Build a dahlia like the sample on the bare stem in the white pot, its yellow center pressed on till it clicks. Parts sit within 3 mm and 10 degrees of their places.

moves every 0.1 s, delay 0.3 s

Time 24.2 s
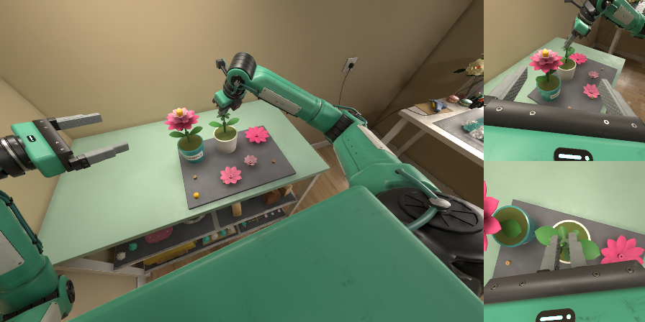C552 R481597388464587535570500572022e583586351 L426562321559529575575513436110e381629239

hold
R503494496
R507490493
R513489487
R520492484500501500500
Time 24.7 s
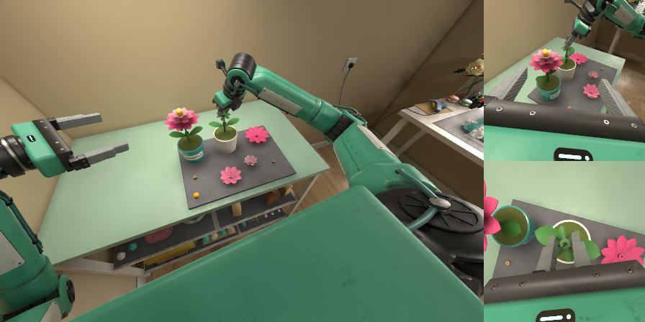C552 R481597388465587535570500572023e583586351 L427562321559529575575513436110e381628239

R529499486500502500500
R536506491500504500512
R540517501500506500500
R539525510500508501500
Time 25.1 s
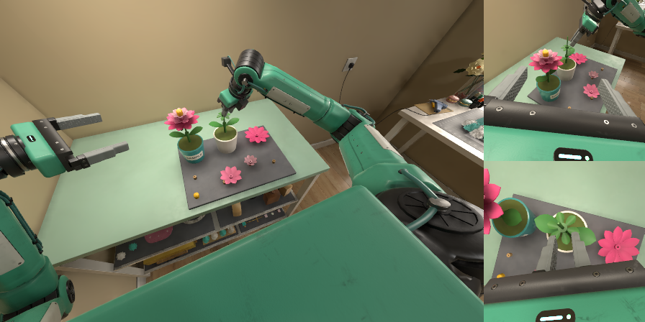C552 R487593383465587535570500571023e588585350 L427562320559529575575513436110e381628239

R534532518500508501500
R529535523500508500500
R525536527500508500500
R522537529501508500500
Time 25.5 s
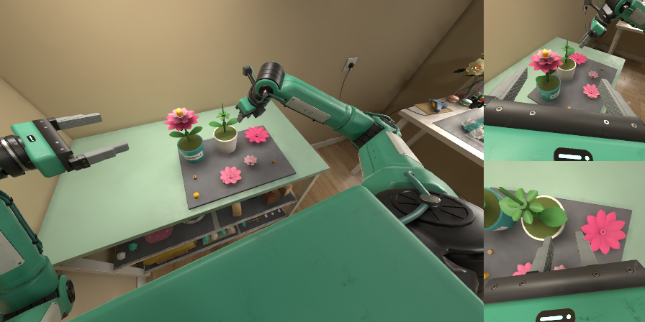C552 R503602385468586539577500564035e604586342 L426562321559529575575513436110e381628239

R520536526501506500500
R517535521500504500500
R512529514
R506520506501501500500
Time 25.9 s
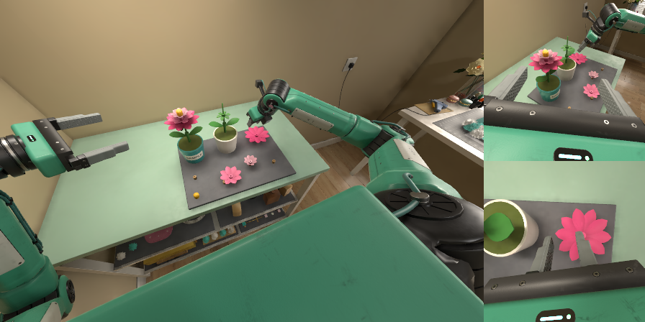C552 R514618397472586542584500555035e611589336 L426562321559529575575513436110e381628239

R502510501
hold
hold
hold
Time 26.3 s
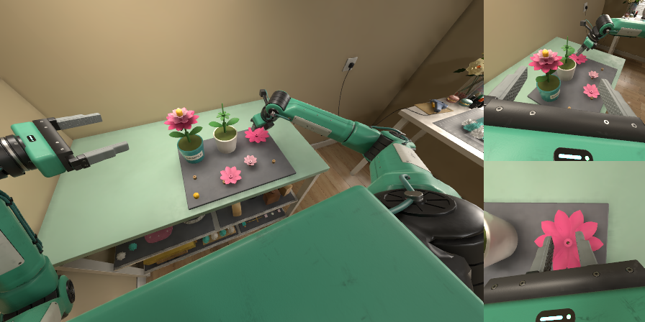C552 R518629402473586543585500553035e613592333 L426562321559529575575513436110e381628239

hold
R501504500500500500488
R501510500
R501514500
R500515500
R500512499
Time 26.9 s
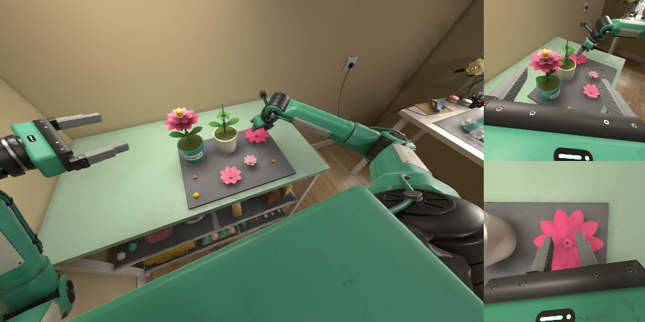C552 R518630403473586543585500553031e613593333 L426562321559529575575513436110e381628239

R500508499
R500504499
hold
hold
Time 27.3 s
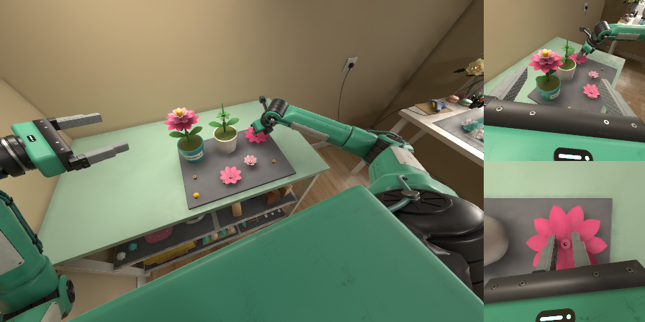C552 R518636403473586543585500553023e613595332 L426562321559529575575513436110e381628239

R500499499499500500488
hold
hold
hold
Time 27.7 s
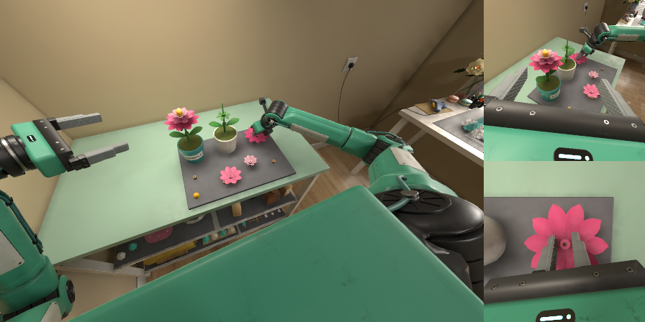C552 R518638403473586543585500553023e613595332 L426562321559529575575513436110e381628239

hold
R500499498501500500495
hold
R500499499
hold
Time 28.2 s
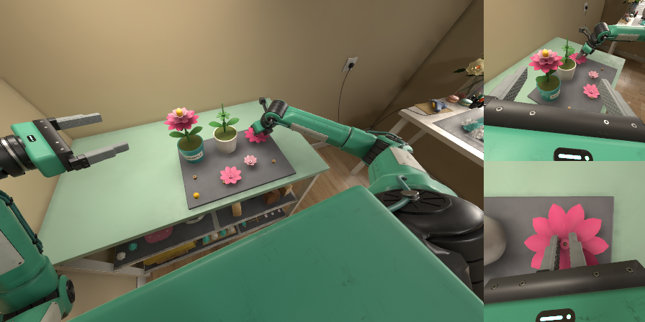C552 R518638403473586543585501553015e613595332 L426562321559529575575513436110e381628239

R500498499
R500492499
R500484499
R500471499
R500459499
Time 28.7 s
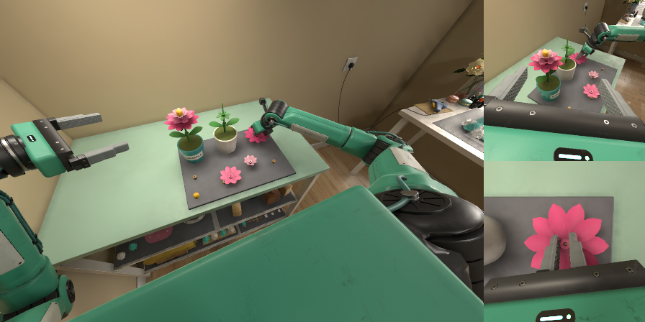C552 R518638403473586543585500553015e613595332 L426562321559529575575513436110e381628239

R499450499
R498446499
R495444498
R490443496
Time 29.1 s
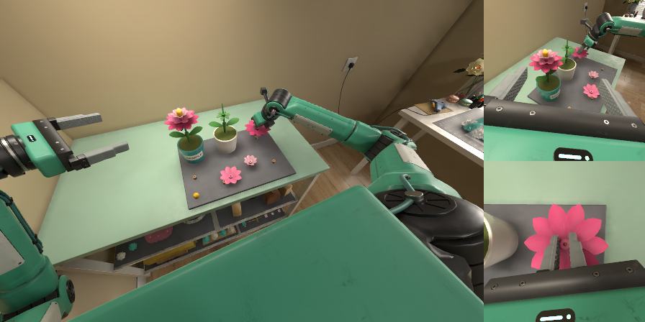C552 R518624403473586543585500553015e613592333 L426562321559529575575513436110e381628239

R484446494
R479448492
R473452489
R467457487
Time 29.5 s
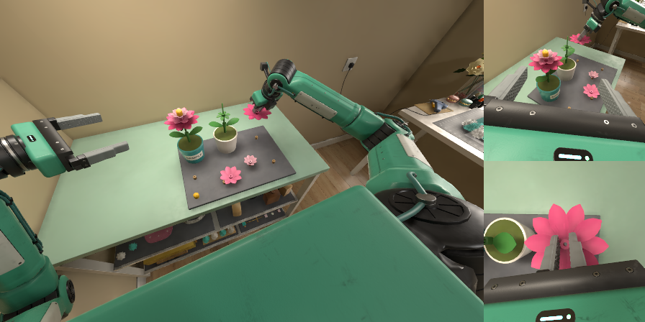C552 R515601402473586543585500553015e610585339 L426562321559529575575513436110e381629239

R460464484
R455472482
R453483481
R456493482
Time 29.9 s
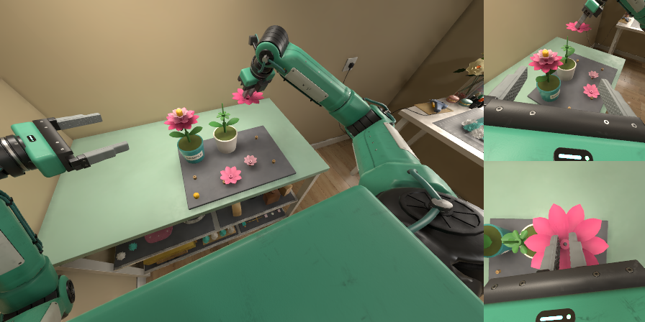C552 R503582397473586543585501552015e597580347 L426562321559529575575513436110e381628239

R468502487
R482506492500500500500
R493506496
hold
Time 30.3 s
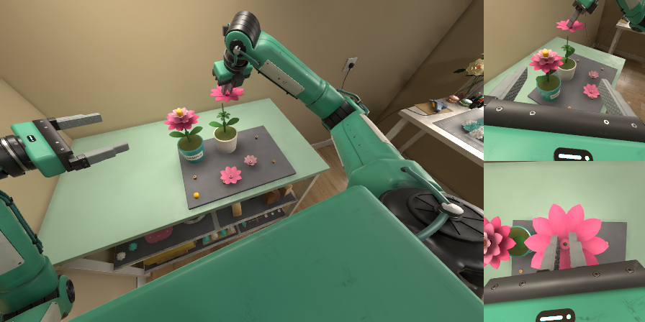C552 R485576390473586543585500552015e579577355 L427562321559529575575513436110e381628239

R500500498
hold
hold
hold
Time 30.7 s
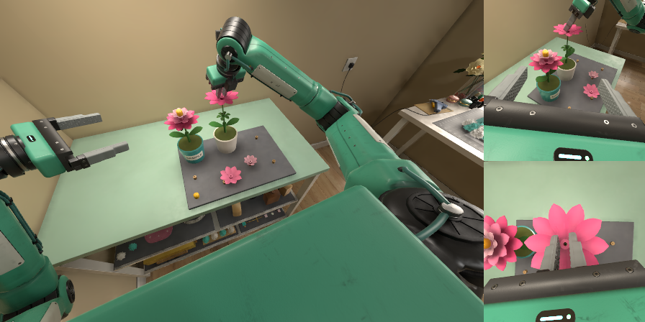C552 R481578389473586543585500552015e575578355 L427562320559529575575513436110e381628239

R500502498
R500506498
R500508498
R500509498
R500513499
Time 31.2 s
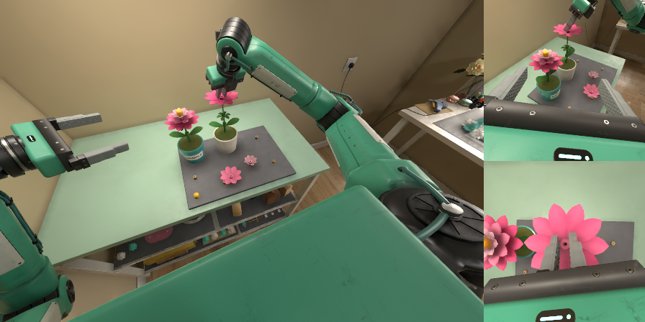C552 R481579389473586543585500552015e575578355 L427562321559529575575513436110e381628239

R501517499
R501521499
R500521499
R500517499
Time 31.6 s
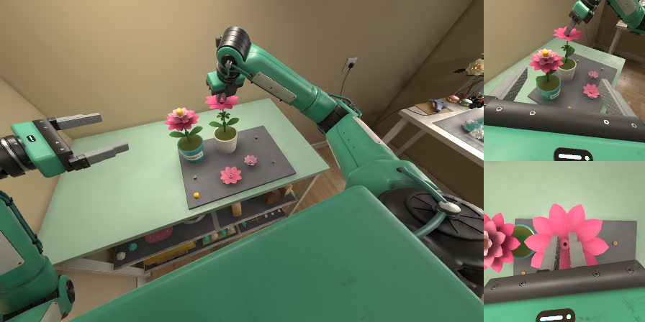C552 R481583388473586543585500552015e576580355 L427562321559529575575513436110e381628239

R500510499
R501504498
hold
R500499499
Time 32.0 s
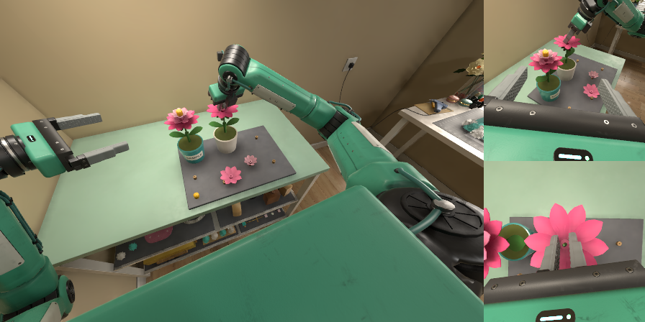C552 R481592389473586543585500552015e578585353 L427562321559529575575513436110e381628239

hold
R500499499500500500510
R500499499500500500505
hold
hold
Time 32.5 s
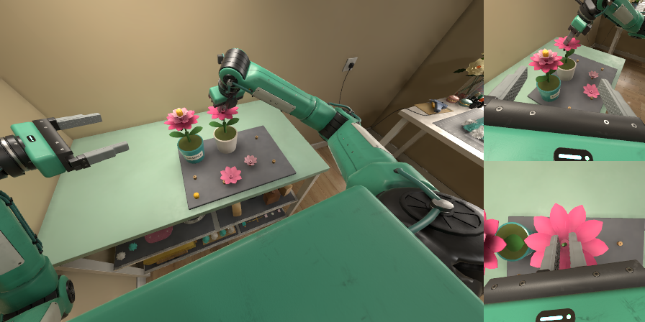C552 R481593388473586543585500552015e579585353 L427562321559529575575513436110e381628239

R501499499
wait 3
R502492497
R504486494
R508486486
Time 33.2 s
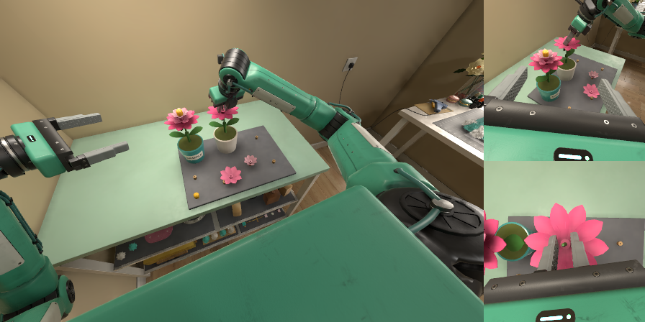C552 R481593388473586543585500552020e579585353 L427562321559529575575513436110e381628239

R513491478500499500500
R519493472500493500500
R523495469500487500540
R523500468500484499540
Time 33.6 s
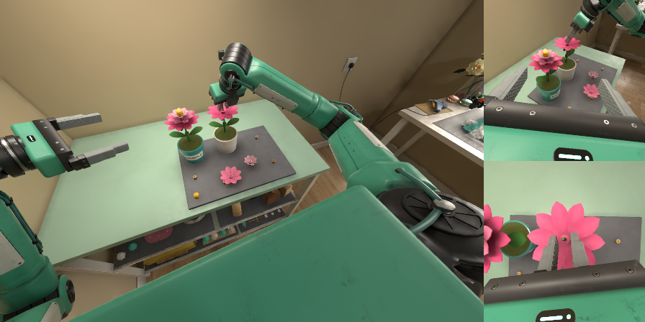C552 R483589386473586543585500552020e580584353 L427562320559529575575513436110e381628239

R520506469499482499540
R513514471499481499540
R509520473499480500530
R504525475499480500500
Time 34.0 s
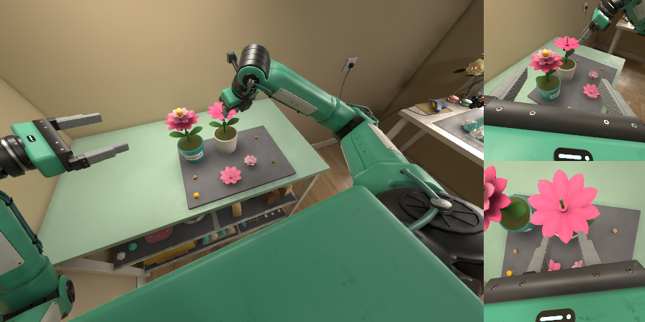C552 R491588374467586539576499565051e591584349 L426562321559529575575513436110e381628239

R500527477499481500500
R496528478500481499500
R494528479500481499500
R492528480499481500500
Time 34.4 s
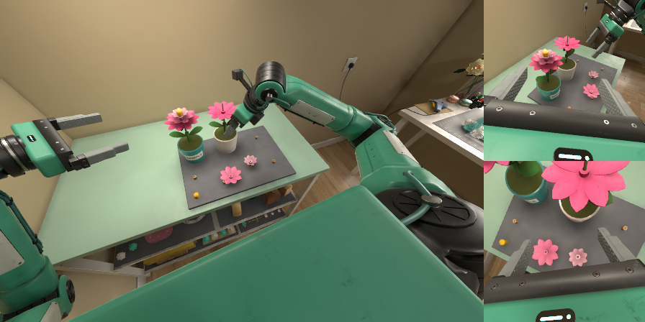C552 R495596362458587527555500584100e602587343 L426562321559529575575513436110e381628239

R492528480499481500500
R492528480500481500500
R492529480500481500500
R493534479500483500500
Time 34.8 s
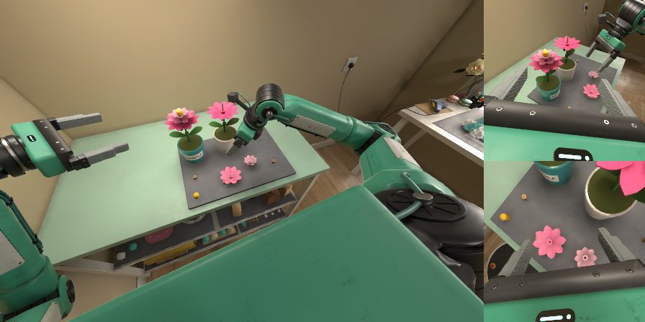C552 R493608354453587515529500596100e605591339 L426562321559529575575513436110e381629239

R495536480500487500500e499512493
R497532485500493499500e500510494
R499525492
R500513497
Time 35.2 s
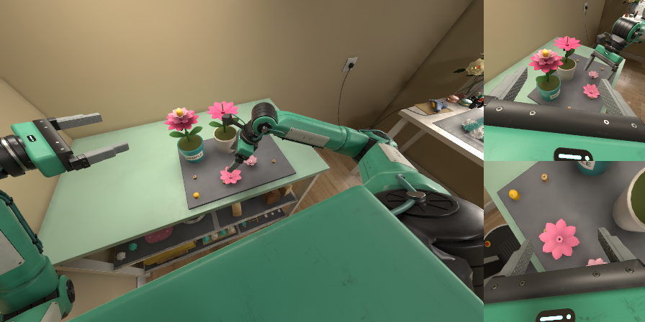C552 R489622346452587502502500600100e605597336 L426562321559529575575513436110e381628239

hold
hold
R500504499500500501500
R499511499
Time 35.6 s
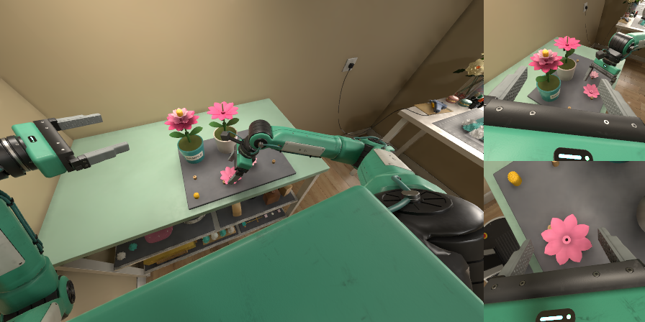C552 R488633342452588498496500600100e606601334 L426562321559529575575513436110e381629239

R499515500
R500516500499500500500
R500513499
R500509499
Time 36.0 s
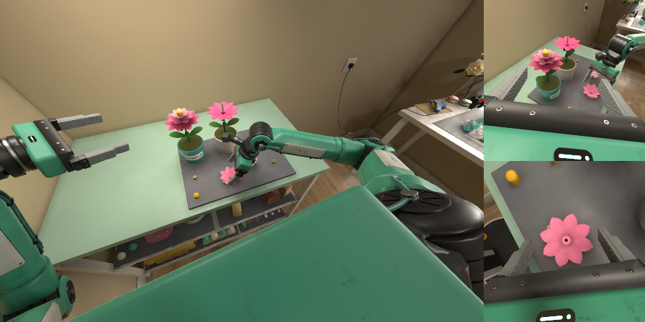C552 R488635342452588498496500600100e606601333 L426562321559529575575513436110e381629239

R500504499
R500501499
R500500499
R500500499500500500478
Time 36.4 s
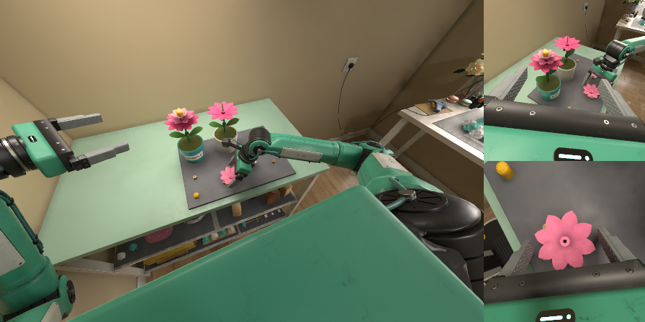C552 R488641342452588497496501600100e606603332 L426562321559529575575513436110e381629239

hold
hold
hold
hold
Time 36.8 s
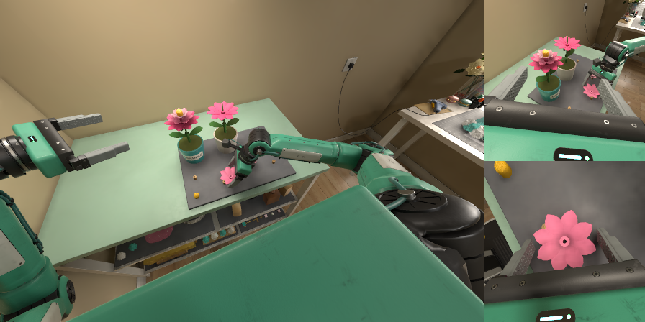C552 R488642342452588497496501600086e606604332 L426562321559529575575513436110e381629239

R500499499501500500493
hold
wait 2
R500493499
R500485500
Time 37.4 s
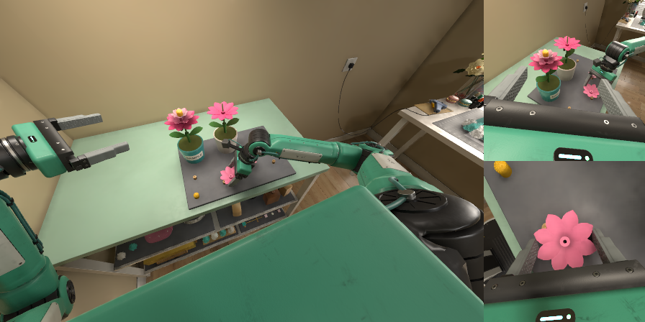C552 R488642342452588498496500600083e606604332 L426562321559529575575513436110e381629239

R500474501500501500500
R500465502499502500500
R499455506500505500500
R499449509500508500504
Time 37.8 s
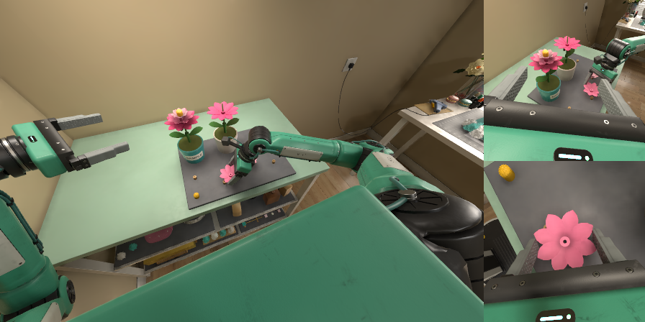C552 R488638342452588498496500600083e606603332 L426562321559529575575513436110e381629239

R499447509500510500500
R498447510500511500500
R498448511500512500500
R498448513500512500500
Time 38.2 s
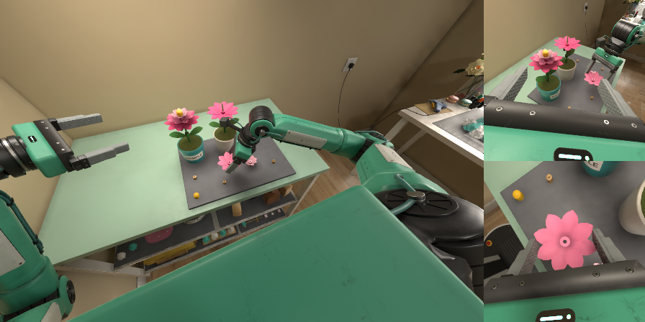C552 R488619345451587502505500600083e604597337 L426562321559529575575513436110e381629239

R497451518500512500500
R496453524500512500500
R495458531500512499500
R494464538501512499500
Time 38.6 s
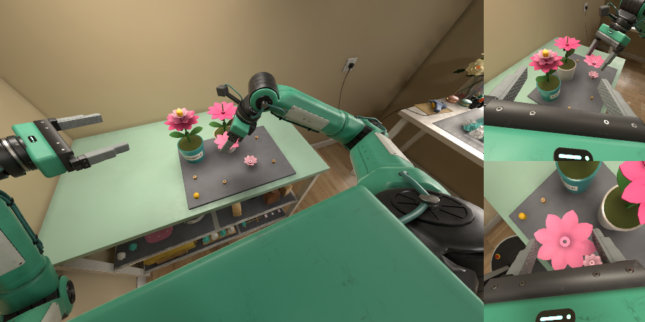C552 R487597351452587510523501597083e598589344 L426562321559529575575513436110e381629239

R493472544501512500500
R493481548500511500500
R493490548500508500500
R493497543501505500500
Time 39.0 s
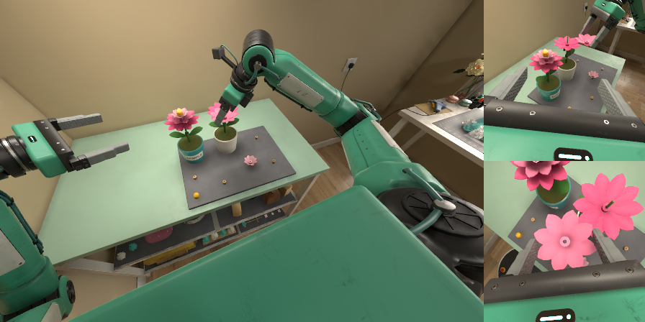C552 R485580365456588518539501592083e589580351 L426562321559529575575513436110e381629239

R495503530
R498507518
R500506507
hold
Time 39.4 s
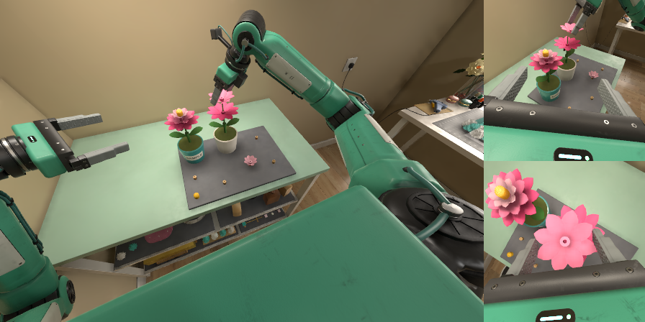C552 R481577384458588522549501587083e582576354 L427562321559529575575513436110e381629239

hold
hold
R500503498
R500507497
R501510497
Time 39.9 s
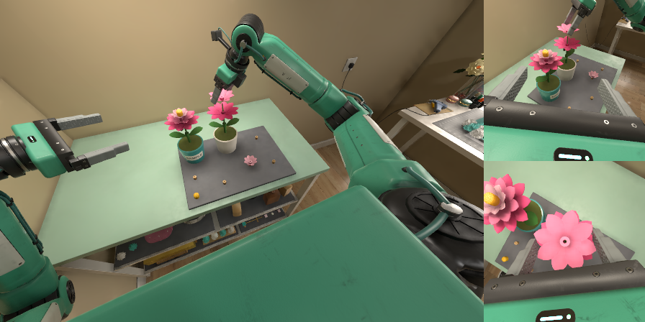C552 R481579388458588523549501587083e582577354 L427562320559529575575513436110e381629239

R501511498
R501515499
R500519499
R500517499
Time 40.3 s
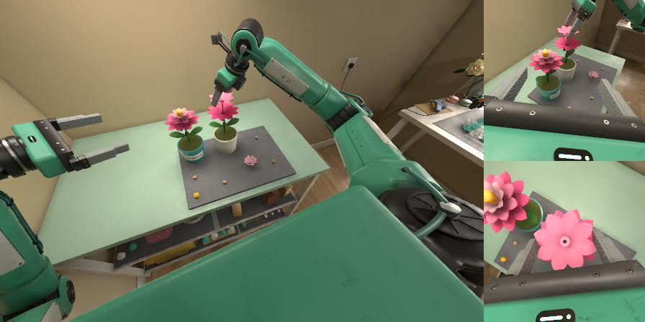C552 R481581387458588523549500587083e583578353 L427562321559529575575513436110e381629239

R500512499
R501505499
hold
hold
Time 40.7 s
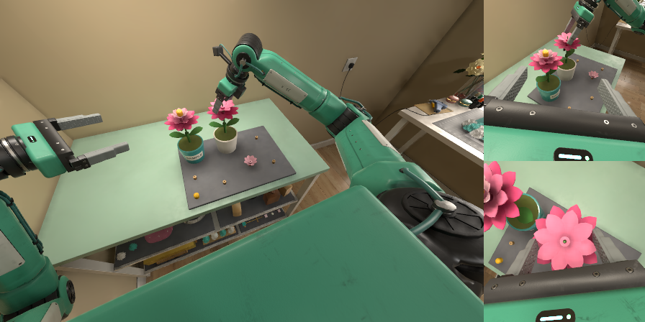C552 R481589387458588523549500587083e584582352 L427562321559529575575513436110e381629239

hold
R500500499500500500511
hold
hold
